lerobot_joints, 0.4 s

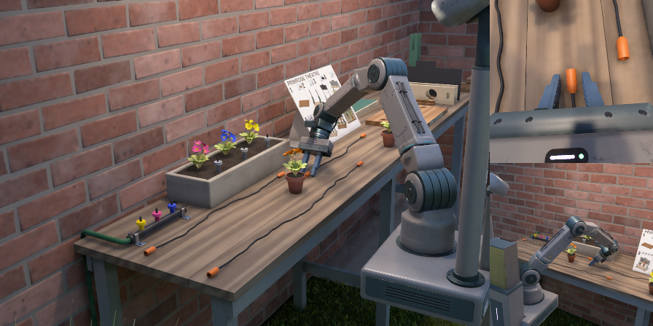R joints 46 39 14 89 25 78 46, 518 -192 16, 0 64 -76, 100 0 0, 30. Torso joints 365. Base. Camera -313 1516 681, 51 -80 -31, -85 -52 -4
{"j1.pos": 45.7, "j2.pos": 39.3, "j3.pos": 14.0, "j4.pos": 88.8, "j5.pos": 24.6, "j6.pos": 77.5, "j7.pos": 46.3, "grip.pos": 27, "t1.pos": 365.3, "forward.pos": 0.0, "left.pos": 0.0, "turn_left.pos": 0.0}

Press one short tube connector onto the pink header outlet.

{"j1.pos": 45.6, "j2.pos": 39.6, "j3.pos": 13.9, "j4.pos": 88.8, "j5.pos": 24.6, "j6.pos": 77.3, "j7.pos": 46.3, "grip.pos": 0, "t1.pos": 365.0, "forward.pos": 0.0, "left.pos": 0.0, "turn_left.pos": 0.0}
